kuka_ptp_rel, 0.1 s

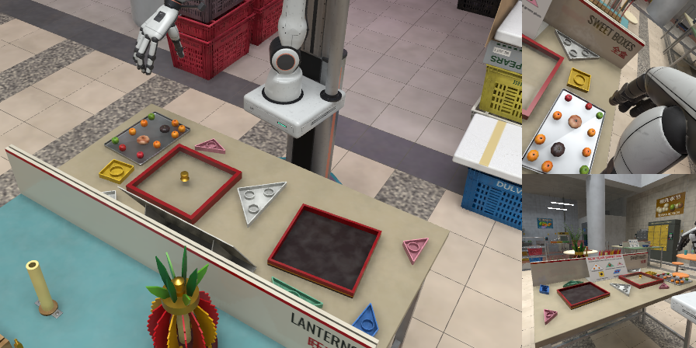R joints 46 -11 116 17 62 -78, 453 -253 292, 0 0 -100, 100 0 0, 136, tips 21 -15 175, 30 148 177, 6 149 178, -18 150 173, -40 147 146. Torso joints 477. Base. Camera 1584 1219 1348, -57 -49 -66, -67 74 2

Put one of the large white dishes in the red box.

PTP_REL {A1 -0.04, A2 -0.03, A3 0.02, A4 -0.02, A5 -0.02, A6 0.05}
SET_base({forward 1.4, left 12.3, turn_left 0.17})
